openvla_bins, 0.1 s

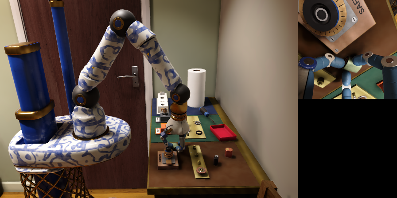R 114 201 984, 0 88 48, -33 -45 83, 22, tips 0 -15 133, 18 9 134, -20 9 134. Base. Camera 554, -4 -93 -35

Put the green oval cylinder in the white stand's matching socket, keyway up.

128 128 128 128 128 128 42 128 128 128 128 128 128 128 128 128 128 128 128
